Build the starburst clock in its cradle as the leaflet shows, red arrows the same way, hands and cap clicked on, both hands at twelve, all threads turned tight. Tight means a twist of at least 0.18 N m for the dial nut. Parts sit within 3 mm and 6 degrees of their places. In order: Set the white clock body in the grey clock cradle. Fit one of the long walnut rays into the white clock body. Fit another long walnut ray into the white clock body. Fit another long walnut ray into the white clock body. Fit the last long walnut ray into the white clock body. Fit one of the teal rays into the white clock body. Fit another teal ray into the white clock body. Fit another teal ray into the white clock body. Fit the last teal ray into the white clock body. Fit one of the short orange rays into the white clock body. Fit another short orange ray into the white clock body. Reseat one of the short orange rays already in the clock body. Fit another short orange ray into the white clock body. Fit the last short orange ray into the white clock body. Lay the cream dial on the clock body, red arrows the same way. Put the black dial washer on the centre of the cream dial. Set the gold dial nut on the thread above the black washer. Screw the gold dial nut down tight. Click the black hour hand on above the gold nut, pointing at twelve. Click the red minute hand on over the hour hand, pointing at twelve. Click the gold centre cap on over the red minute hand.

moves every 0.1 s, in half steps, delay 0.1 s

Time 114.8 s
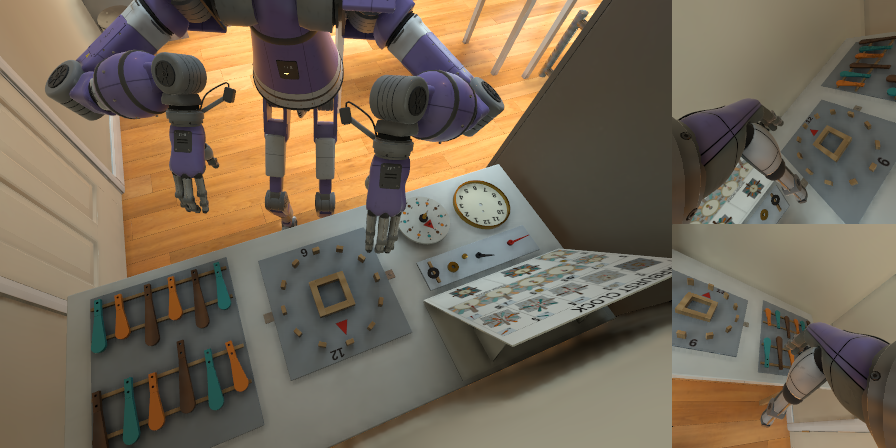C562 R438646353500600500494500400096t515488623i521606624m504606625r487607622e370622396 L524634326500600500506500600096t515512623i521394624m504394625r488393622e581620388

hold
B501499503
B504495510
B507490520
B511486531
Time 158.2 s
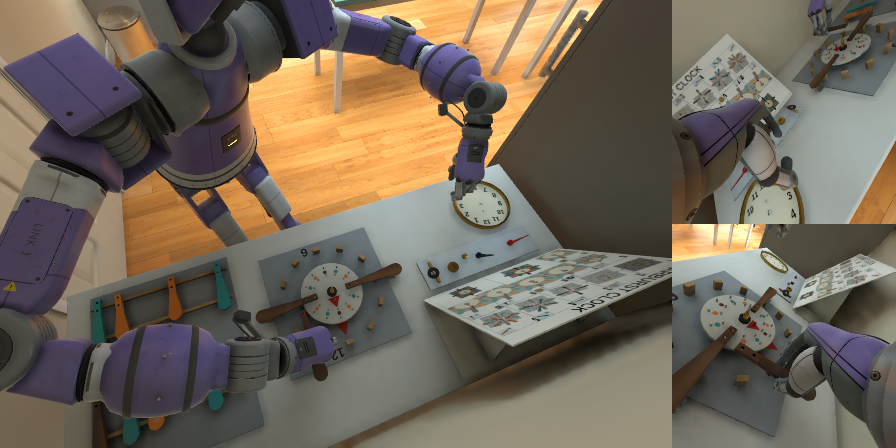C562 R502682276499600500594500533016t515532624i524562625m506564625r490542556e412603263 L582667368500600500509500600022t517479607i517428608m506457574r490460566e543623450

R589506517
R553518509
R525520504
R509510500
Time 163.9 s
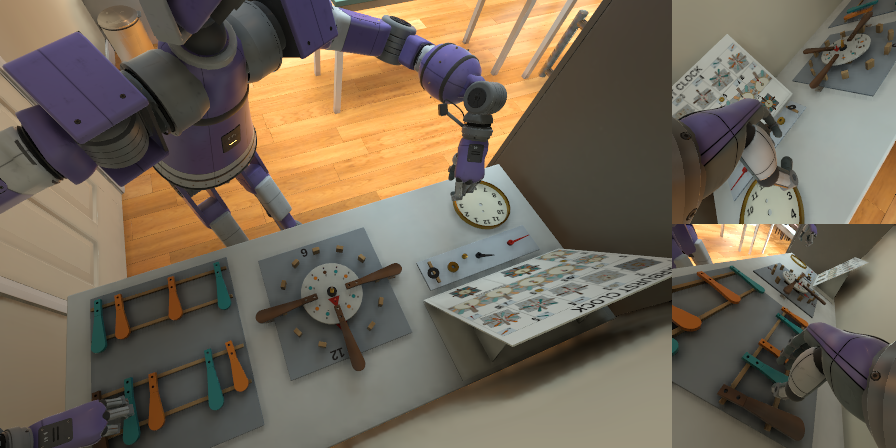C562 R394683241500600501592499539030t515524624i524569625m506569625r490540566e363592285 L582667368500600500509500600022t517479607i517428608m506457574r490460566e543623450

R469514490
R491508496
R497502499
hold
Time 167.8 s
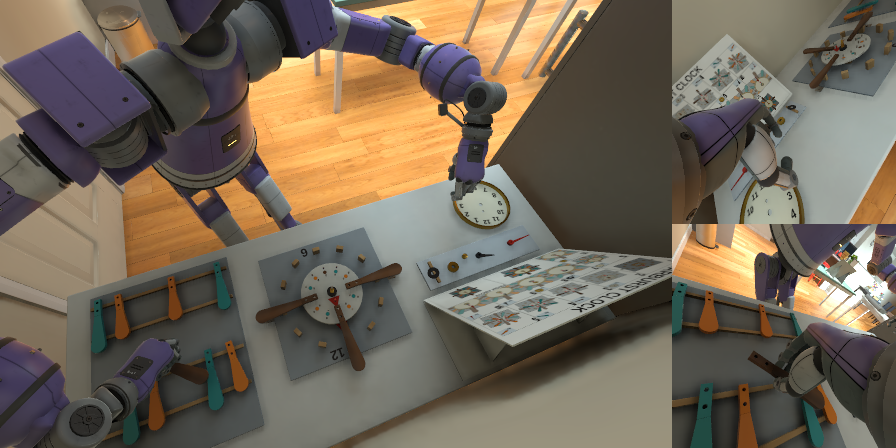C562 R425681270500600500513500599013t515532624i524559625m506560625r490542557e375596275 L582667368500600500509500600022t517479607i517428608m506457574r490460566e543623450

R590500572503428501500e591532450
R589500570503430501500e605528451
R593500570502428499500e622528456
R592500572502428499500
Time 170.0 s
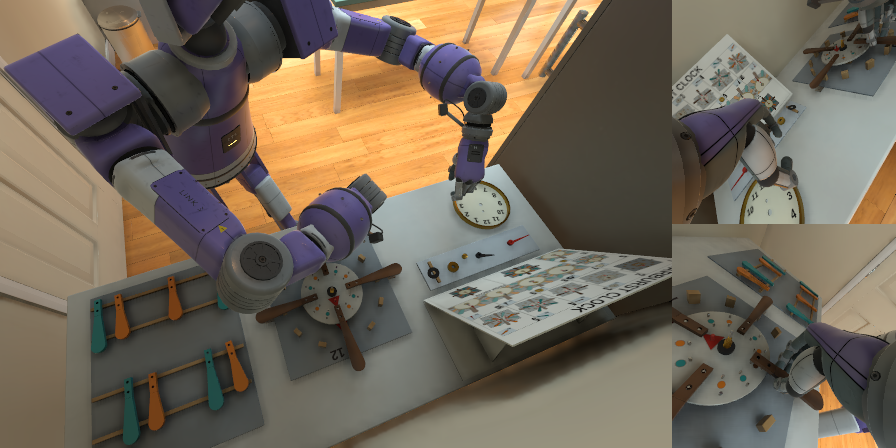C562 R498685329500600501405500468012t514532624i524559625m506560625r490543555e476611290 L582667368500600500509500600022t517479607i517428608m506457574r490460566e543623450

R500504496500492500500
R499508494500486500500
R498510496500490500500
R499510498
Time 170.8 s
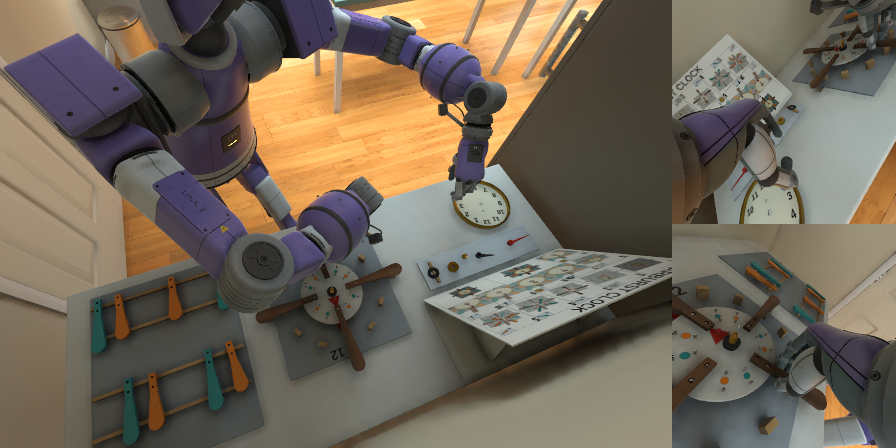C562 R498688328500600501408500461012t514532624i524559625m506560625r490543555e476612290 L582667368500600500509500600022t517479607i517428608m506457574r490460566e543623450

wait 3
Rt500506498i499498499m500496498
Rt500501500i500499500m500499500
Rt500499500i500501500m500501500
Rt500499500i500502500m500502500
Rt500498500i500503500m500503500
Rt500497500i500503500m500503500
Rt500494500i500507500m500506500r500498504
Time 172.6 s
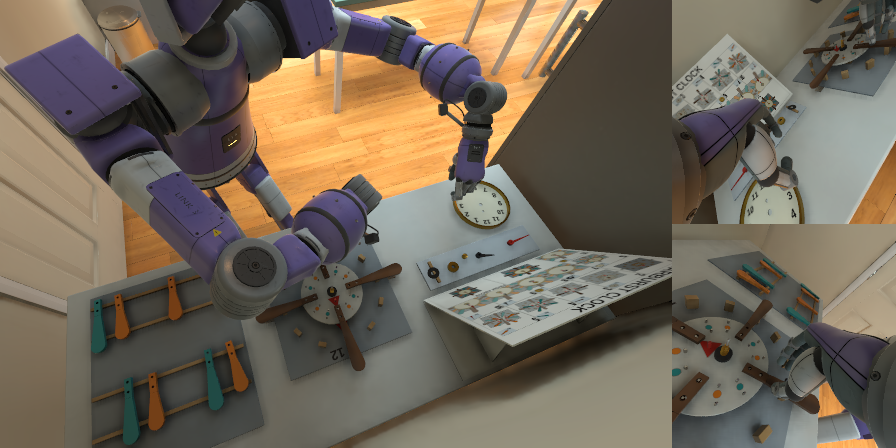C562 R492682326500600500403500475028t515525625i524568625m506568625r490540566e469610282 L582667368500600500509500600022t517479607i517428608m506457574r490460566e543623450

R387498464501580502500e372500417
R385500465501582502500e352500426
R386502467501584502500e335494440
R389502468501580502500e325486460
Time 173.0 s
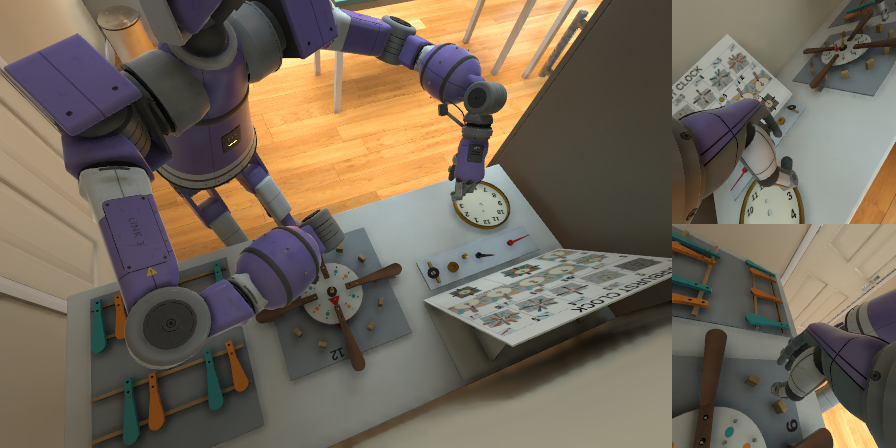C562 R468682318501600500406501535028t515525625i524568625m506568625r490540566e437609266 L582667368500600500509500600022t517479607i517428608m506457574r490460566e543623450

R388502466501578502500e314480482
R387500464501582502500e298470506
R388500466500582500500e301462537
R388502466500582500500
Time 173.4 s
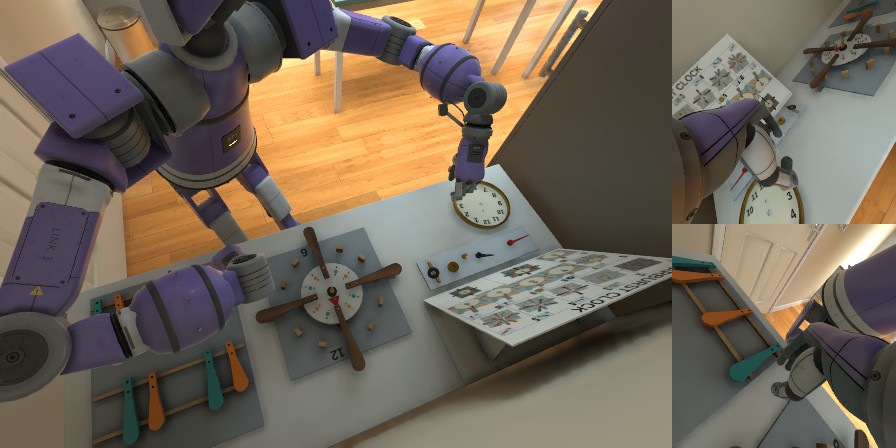C562 R444682310501600500444500583028t515525625i524568625m506568625r490540566e395602266 L582667368500600500509500600022t517479607i517428608m506457574r490460566e543623450

R388502466501580502500
R385500465499580503500
R385500465498580501500
R387500464500582500500e394450627
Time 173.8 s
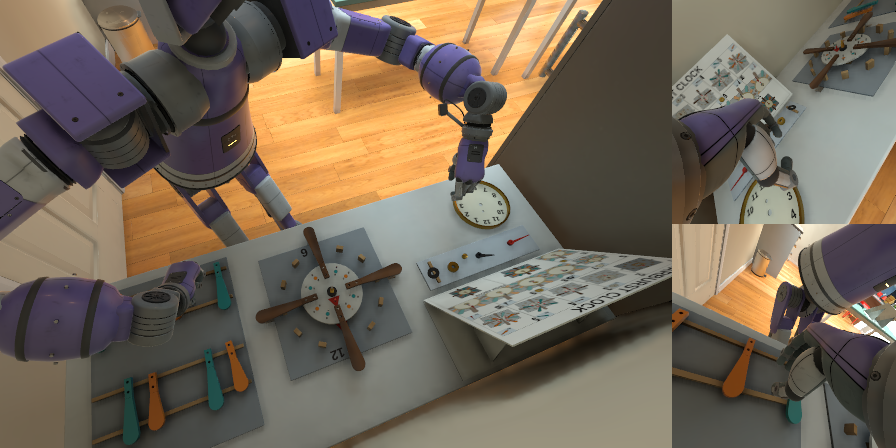C562 R419682303500600500501500600028t515525625i524568625m506568625r490540566e361590288 L582667368500600500509500600022t517479607i517428608m506457574r490460566e543623450

R387502464501582502500
R388502466500580500500
R388500466498580501500
R390500467498580501500e467492598
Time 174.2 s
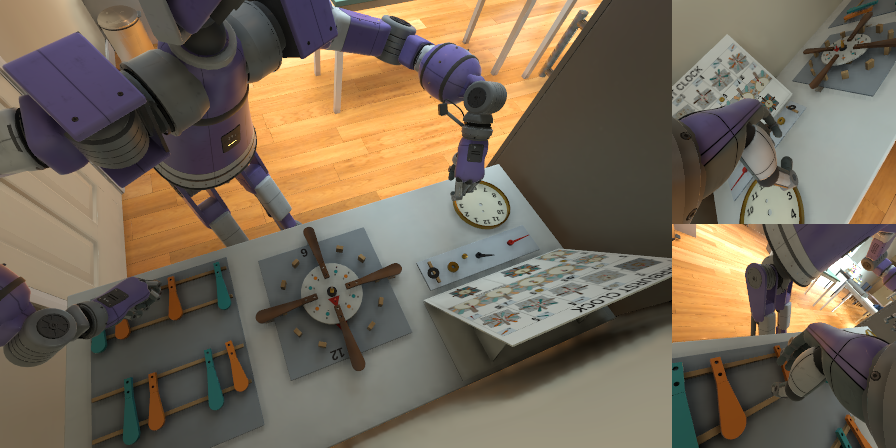C562 R395682295501600500559499581028t515525625i524568625m506568625r490540566e346583313 L582667368500600500509500600022t517479607i517428608m506457574r490460566e543623450

R394502469501576502500e476506584
R411506476501562502500
R439512481498542501500
R469514490498522501500
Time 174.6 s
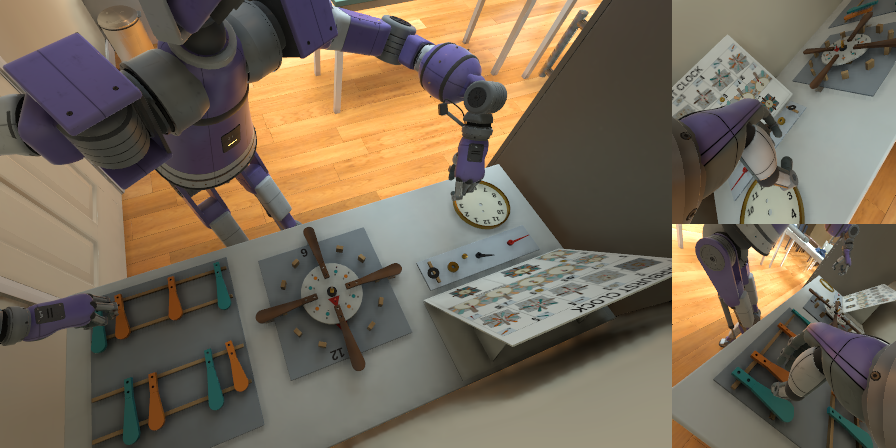C562 R374683289500600500591500540028t515525625i524568625m506568625r490540566e342585327 L582667368500600500509500600022t517479607i517428608m506457574r490460566e543623450

hold
hold
R500500500500500500500
hold
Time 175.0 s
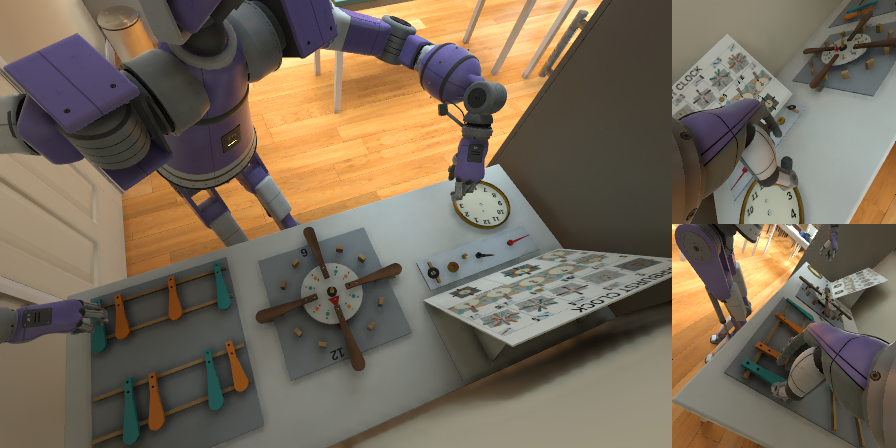C562 R371685288500600500594500535028t515525625i524568625m506568625r490540566e342586327 L582667368500600500509500600022t517479607i517428608m506457574r490460566e543623450

hold
hold
R501516502
R502532504
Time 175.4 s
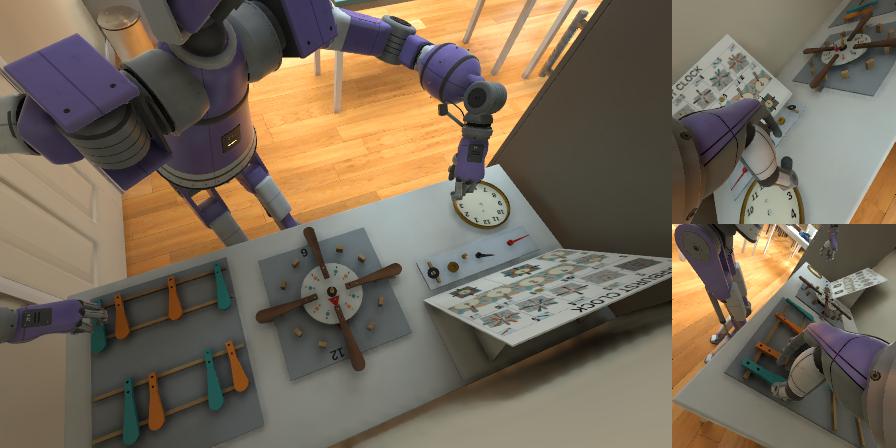C562 R371686288500600500594500534028t515525625i524568625m506568625r490540566e342587327 L582667368500600500509500600022t517479607i517428608m506457574r490460566e543623450

R502536504
R501530502
R500516500
hold
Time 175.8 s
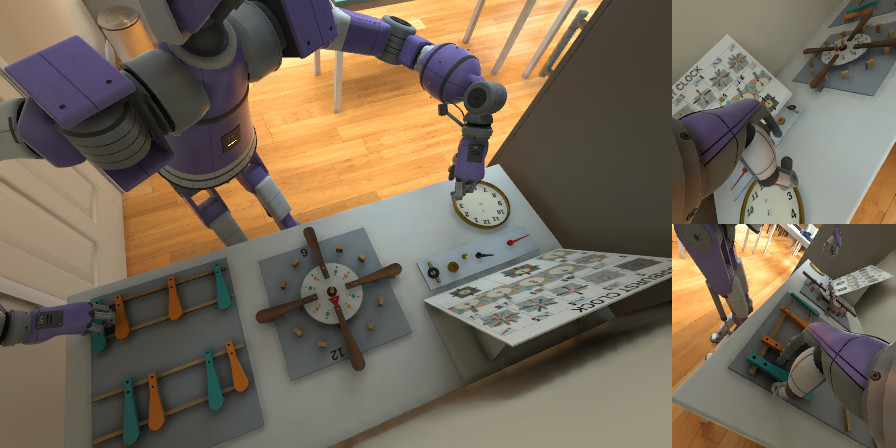C562 R372692288500600500594500535028t515525625i524568625m506568625r490540566e342591325 L582667368500600500509500600022t517479607i517428608m506457574r490460566e543623450

Rm500501501
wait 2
Rt500506500i500495500m500495500
hold
Rt500506500i500495500m500495500
Rt500505500i500495500m500495500
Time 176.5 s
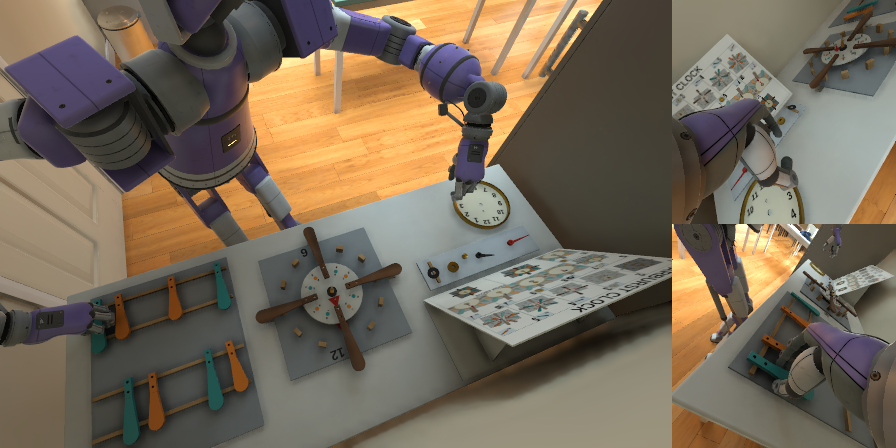C562 R371692288500600500594500534018t515530625i524564625m506563625r490540566e342591325 L582667368500600500509500600022t517479607i517428608m506457574r490460566e543623450

Rt500505500i500495500m500495500
Rt500500499i500495500m500500499
Rt500504499i500499500m500498499
Rt500509498i499498499m500496498r500500499
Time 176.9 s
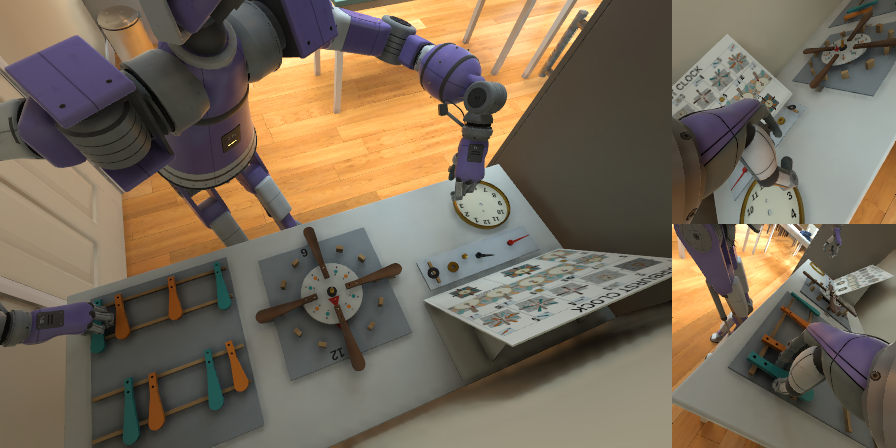C562 R371692288500600500594500535016t515530625i524560626m506562625r490540566e342591325 L582667368500600500509500600022t517479607i517428608m506457574r490460566e543623450

Rt501513496i499497498m500494498r500500497
Rt501514496i499495498m500493498
Ri499494498r500500497e499506507
Rr500500497e497524527
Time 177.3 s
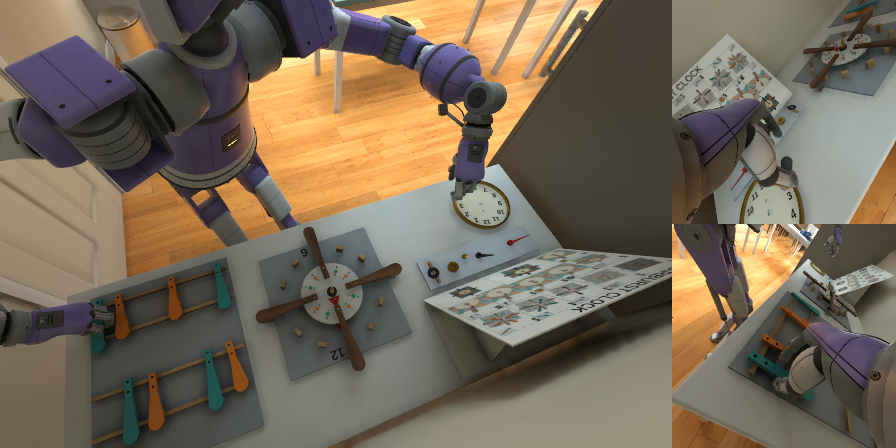C562 R371692288500600500594500535014t515533624i524561625m507562626r490540563e342591326 L582667368500600500509500600022t517479607i517428608m506457574r490460566e543623450

Rt501512497m499493497e496542539
Rr500500497e498548542
Re501550543
R502492499500502500500r500501497e502540537
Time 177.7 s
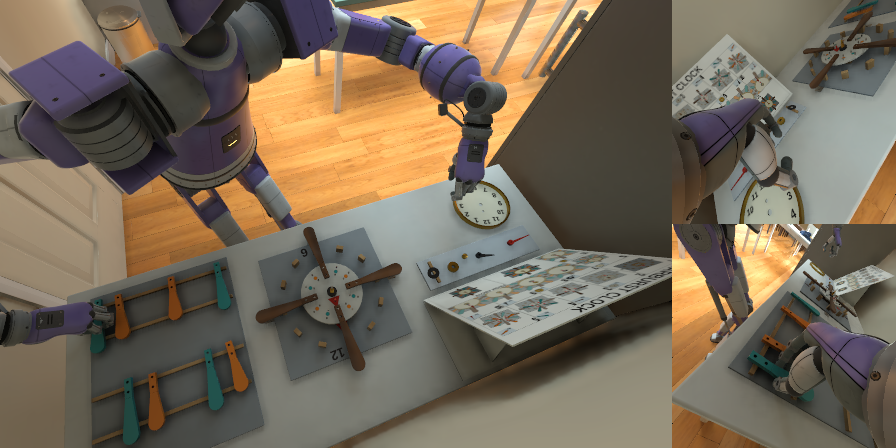C562 R371692288500600500594500535014t515532625i523560625m506562626r490540560e342601335 L582667368500600500509500600022t517479607i517428608m506457574r490460566e543623450

R505468497501504502500e500508525
R516450487501510502500
R548452462500530500500r500501498
R578466439500550500500
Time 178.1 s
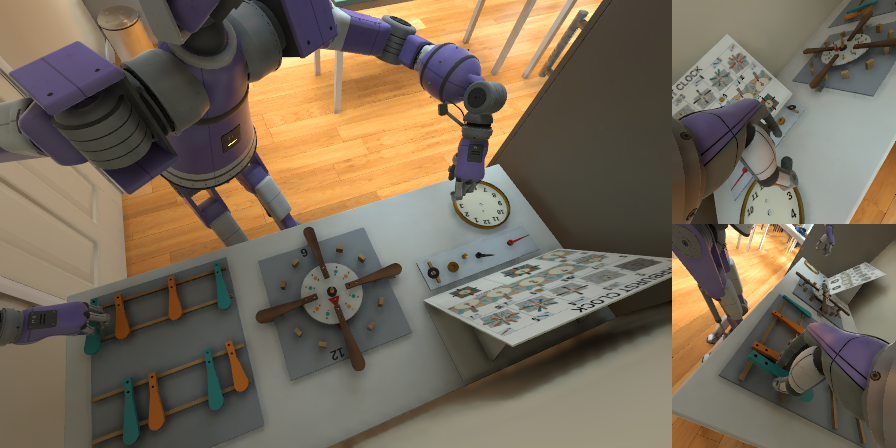C562 R376684285499600500597501524014t515532625i523560625m506562626r490542557e341601338 L582667368500600500509500600022t517479607i517428608m506457574r490460566e543623450

R596484429500560500500
R599496432499564498500
R597500440497562499500
R595500448498560501500e506472437
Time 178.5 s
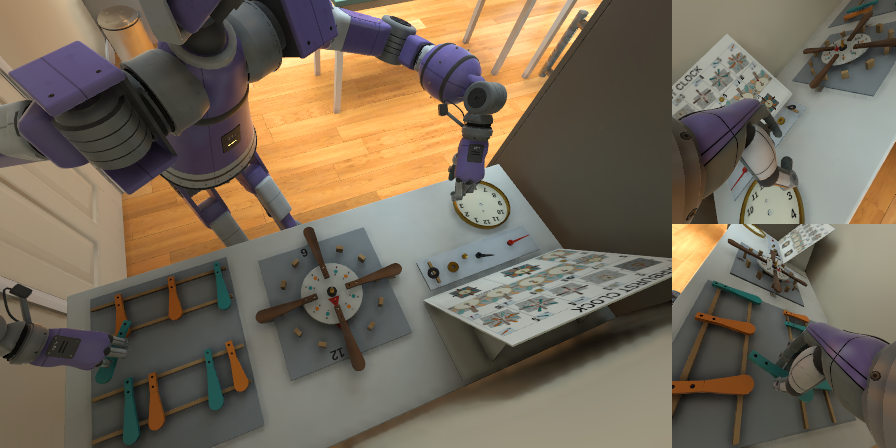C562 R397681270499600500597501478014t515532625i523560625m506562626r490542556e342598329 L582667368500600500509500600022t517479607i517428608m506457574r490460566e543623450

R578500464499548498500
R565500478498538496500
R556500485499532498500
R553500489499530498500
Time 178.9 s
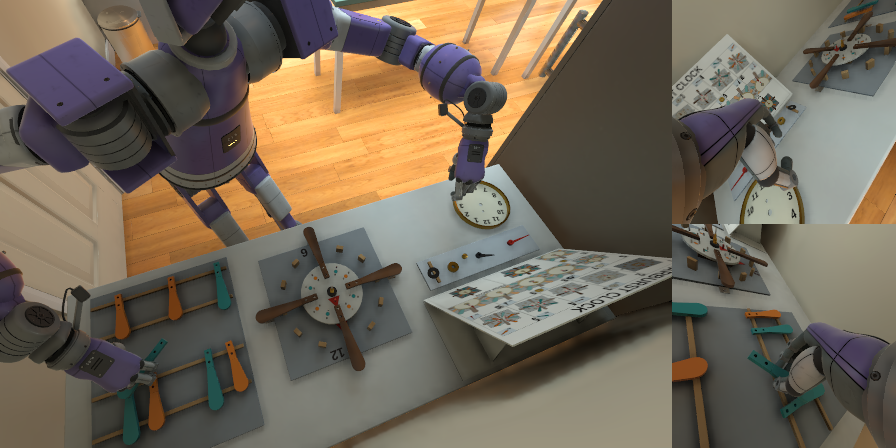C562 R412681265499600501586501449014t515532625i523560625m506562626r490542556e345592316 L582667368500600500509500600022t517479607i517428608m506457574r490460566e543623450

R556502490500532500500
R569502492500540500500e511580491 Le500500500
R582500496500548500500e522584474
R584498499498550501500e535566447
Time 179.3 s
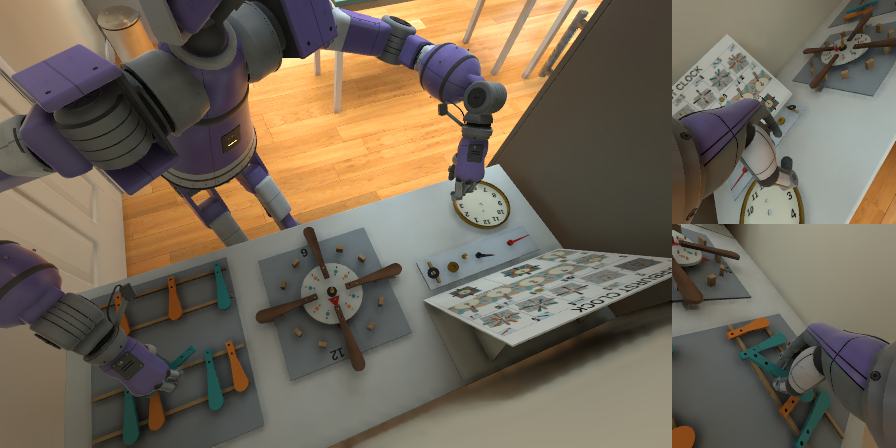C562 R427682264500600501568501427014t515532625i523560625m506562626r490542556e348608312 L582667368500600500509500600022t517479607i517428608m506457574r490460566e543623450

R568496504496540502500e542496406
R556498510497532499500e557438375
R552500515499528498500e577428371
R555500517501528497500
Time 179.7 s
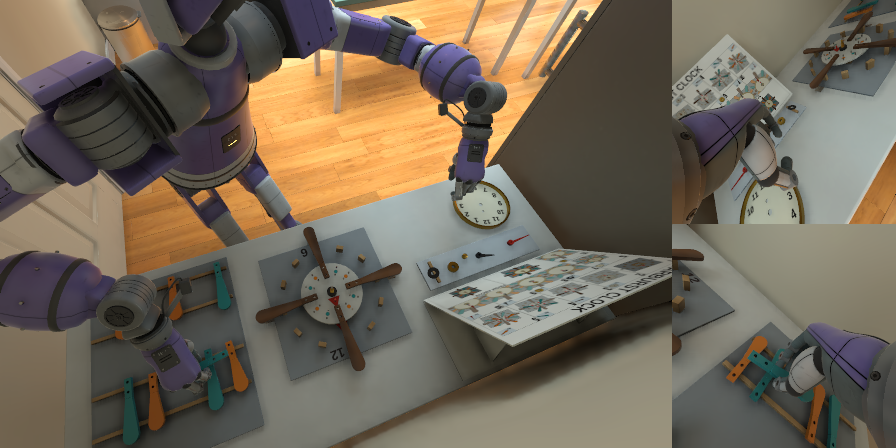C562 R441681266499600500547500412014t515532625i523560625m506562626r490542556e360601289 L582667368500600500509500600022t517479607i517428608m506457574r490460566e543623450

R562500525500532500500t500512496r500501500
R570500539500536500500e659472387
R577500553500538500500e667506413
R585500572500540500500e675546440
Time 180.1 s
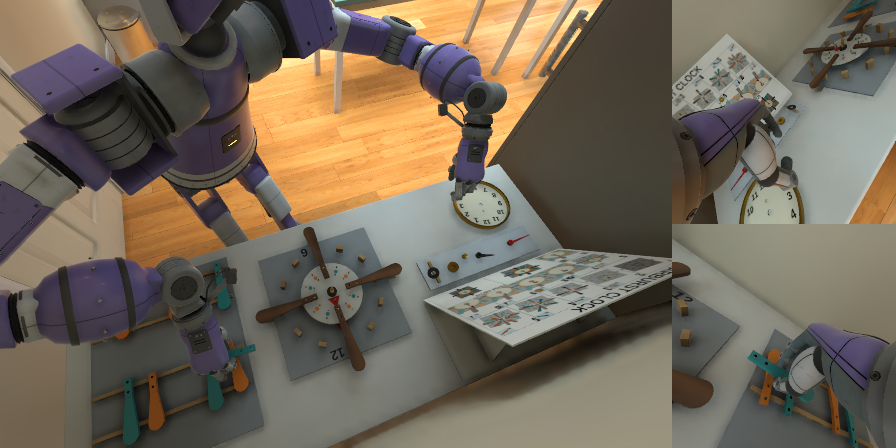C562 R455681274500600500523500403014t515532624i523560625m506562626r490543556e392596266 L582667368500600500509500600022t517479607i517428608m506457574r490460566e543623450

R587500587500540500500e681564469
R583502596502538499500e680566495
R577500602500534500500e670564518
R569500604500528500500e651564538
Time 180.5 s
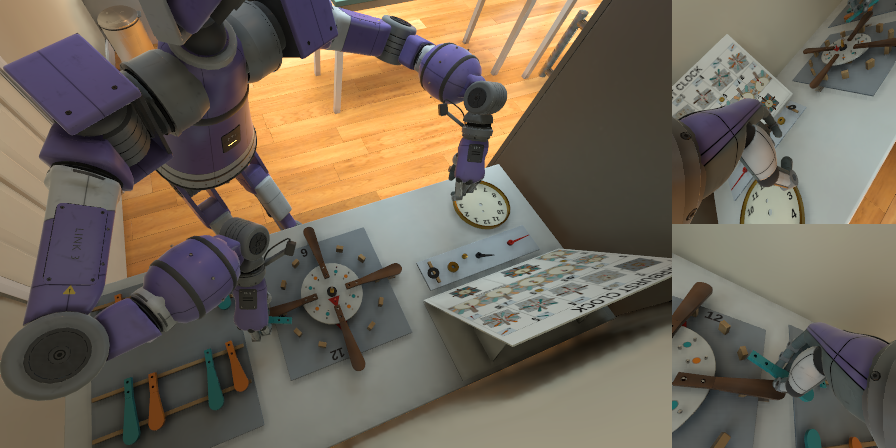C562 R473682294500600500494500400014t515532624i523560625m506562626r490543556e431610265 L582667368500600500509500600022t517479607i517428608m506457574r490460566e543623450

R560500597500522500500e636540548
R540512569500516500500e596524541
R523520538500508500500e549518528
R509518516e519512514
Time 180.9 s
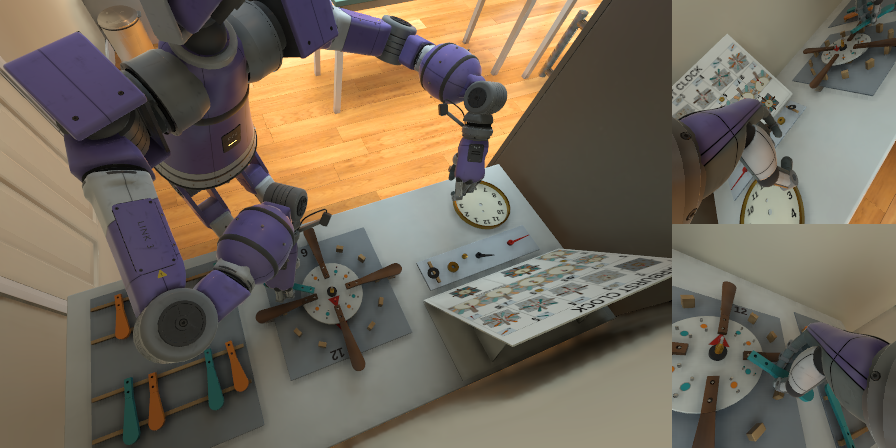C562 R482684310500600500481499402014t515532624i523560625m506562626r490543556e452618274 L582667368500600500509500600022t517479607i517428608m506457574r490460566e543623450

R502506504
hold
hold
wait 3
R500504500500496500500
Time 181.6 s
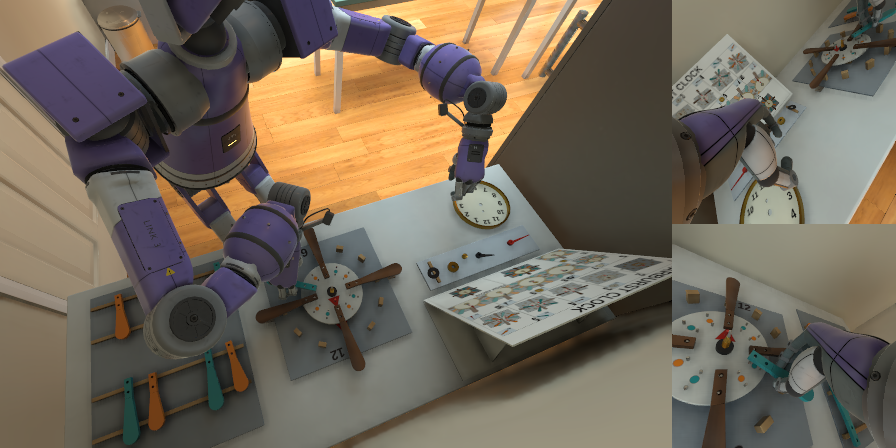C562 R482685311500600500482500402014t515532624i523560625m506562626r490543556e452618274 L582667368500600500509500600022t517479607i517428608m506457574r490460566e543623450

R503508501500492500500
R502510499500492500500
R502510499
R500510500
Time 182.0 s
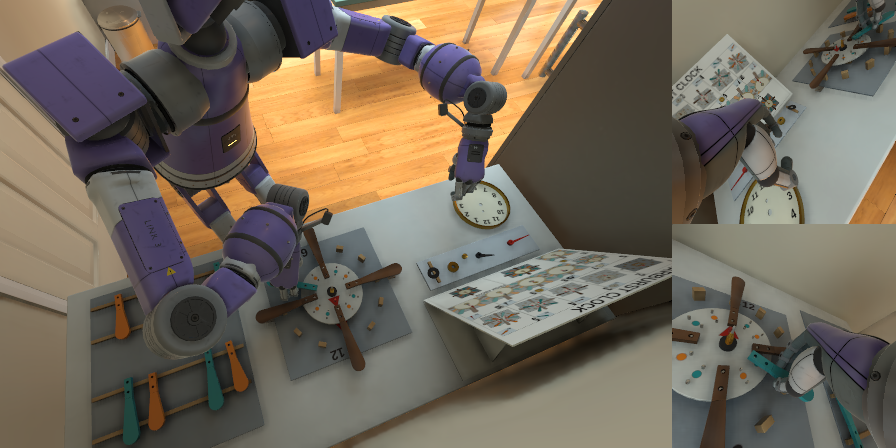C562 R483687310500600500486500401014t515532624i523560625m506562626r490543556e452618274 L582667368500600500509500600022t517479607i517428608m506457574r490460566e543623450

R500510500
R500506500
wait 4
Rt500506498i500498499m500497499
Rt500499500i500499500m500499500
Ri500501500m500501500
Rt500499500i500502500m500502500
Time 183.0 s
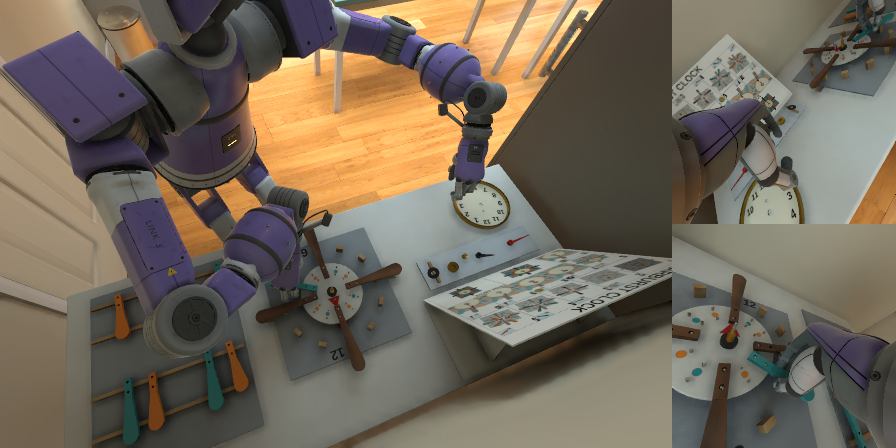C562 R483688311500600500486500401016t515530624i524560625m506562626r490543556e452619274 L582667368500600500509500600022t517479607i517428608m506457574r490460566e543623450

Rt500499500i500503500m500503500
Rt500498500i500503500m500503500
Rt500495500i500506500m500505500r500498504
Rr500499505
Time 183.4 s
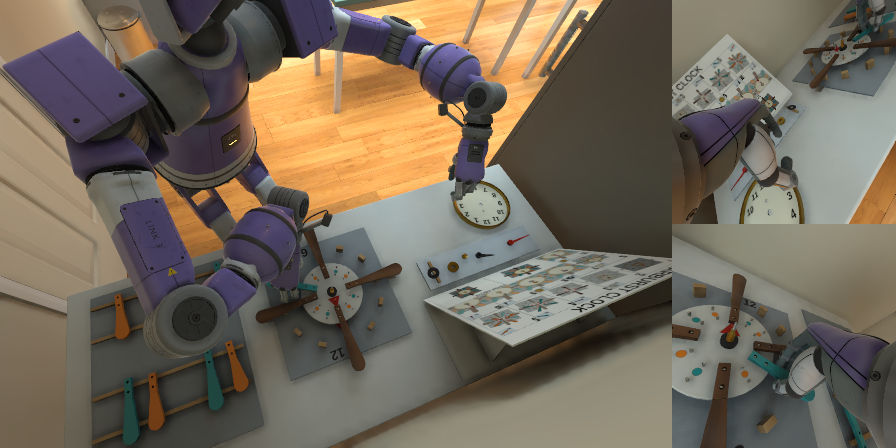C562 R483688311500600500486500401022t515528625i524565625m506566626r490543557e452619274 L582667368500600500509500600022t517479607i517428608m506457574r490460566e543623450

Rt500497500r500499505
Rr500499505
R497488495500498500500r500499505
R495468487500494500500r500499504
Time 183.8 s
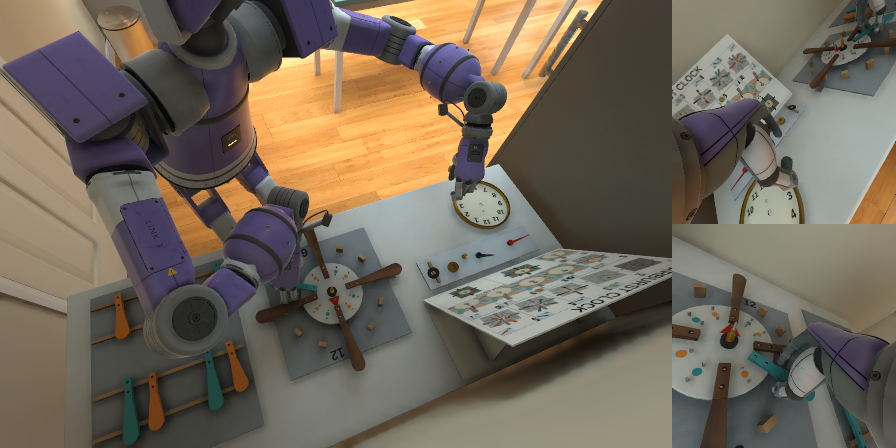C562 R482687310500600500487500401028t515525625i524568625m506569626r490541564e452618274 L582667368500600500509500600022t517479607i517428608m506457574r490460566e543623450

R485464460500480500500e463450466
R469480423500460500500e415428446
R453494398500444500500e362424444
R444498394502438499500e312438462
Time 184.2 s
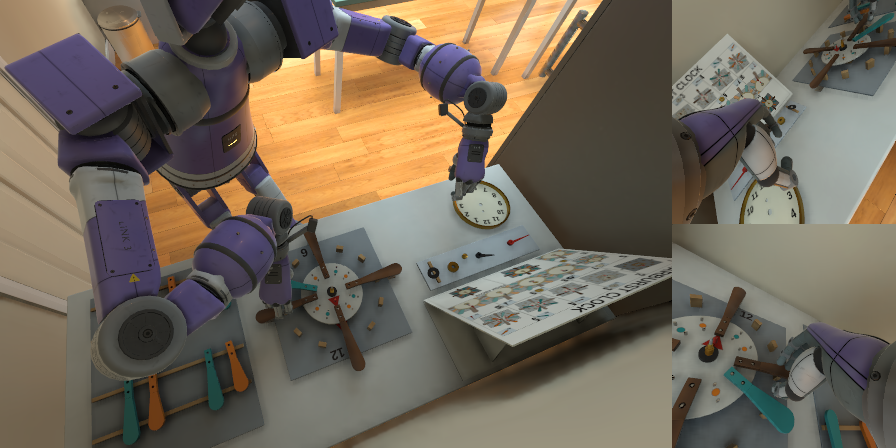C562 R476682295500600500514500401028t515525625i524568625m506569626r490540566e434605264 L582667368500600500509500600022t517479607i517428608m506457574r490460566e543623450

R440500399502436499500
R433500402500434500500
R426500411500434500500
R423502422500436500500
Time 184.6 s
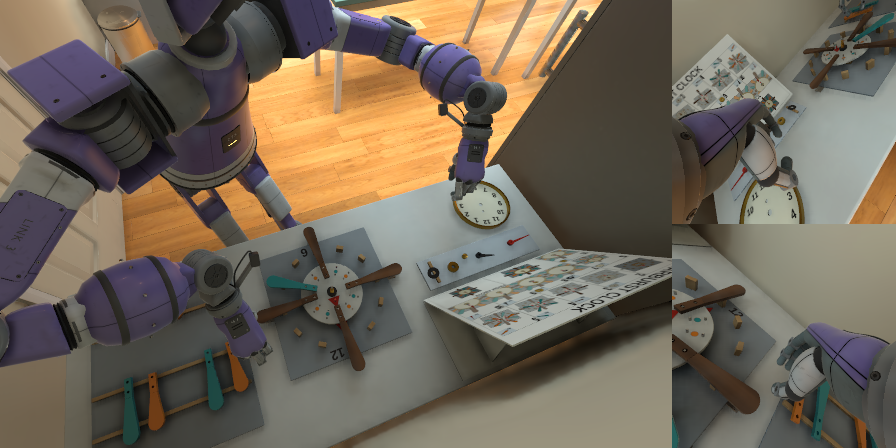C562 R462682274499600501559501420028t515525625i524568625m506569626r490540566e387595268 L582667368500600500509500600022t517479607i517428608m506457574r490460566e543623450

R423502431499442498500e349508595
R433502445499452498500e405500573
R440500458500460500500e445486549
R445500462500462500500e467478532 Le500498500
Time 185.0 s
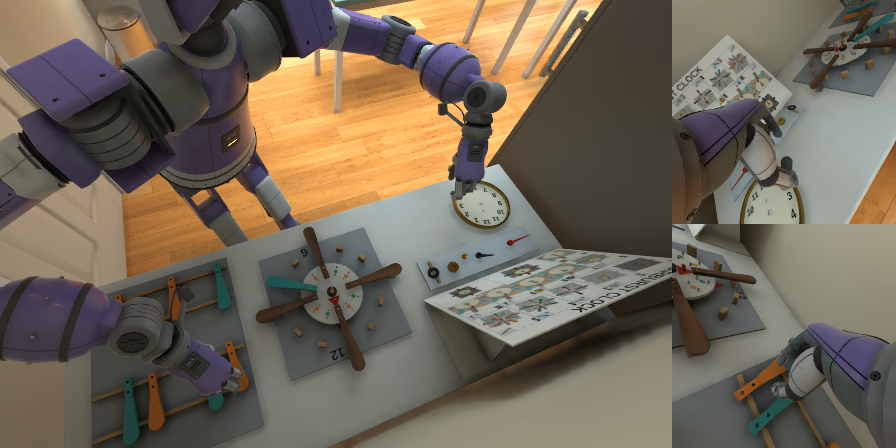C562 R448683262499600501585501447028t515525625i524568625m506569626r490540566e364595284 L582667368500600500509500600022t517479607i517428608m506457574r490460566e543622450

R449500466499464498500
R454502475500470500500
R461498478500474500500
R461500483500476500500
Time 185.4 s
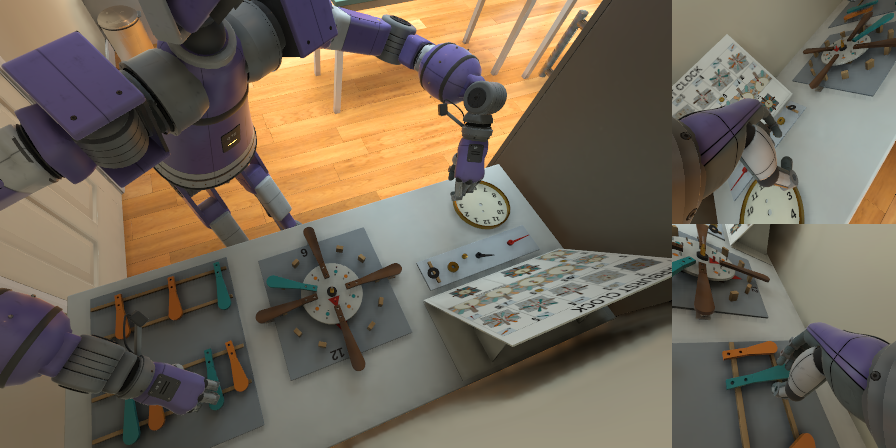C562 R437683255500600501595501468028t515525625i524568625m506569626r490540566e361590287 L582667368500600500509500600022t517479607i517428608m506457574r490460566e543622450

R461500483500476500500
R456500483500472500500
R441502480500464500500
R427502479500458500500
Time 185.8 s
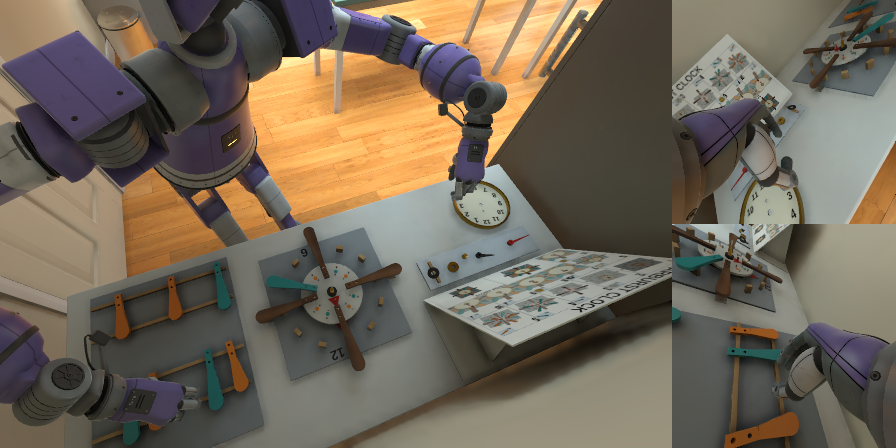C562 R427683251499600500599501489028t515525625i524568625m506569626r490540566e359590290 L582667368500600500509500600022t517479607i517428608m506457574r490460566e543622450

R415500478500452500500
R404500480500446500500
R407504485500450500500
R431510490500464500500
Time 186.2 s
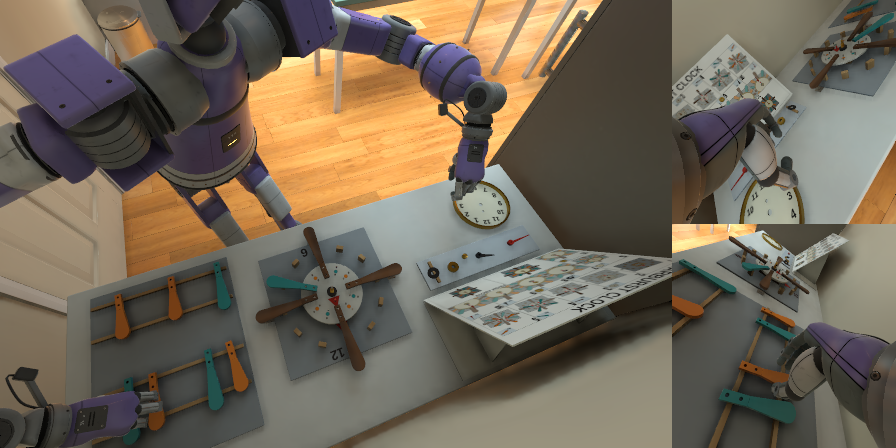C562 R407683246500600500597500525028t515525625i524568625m506569626r490540566e358593291 L582667368500600500509500600022t517479607i517428608m506457574r490460566e543622450

R459514495500478500500
R485508497
hold
hold
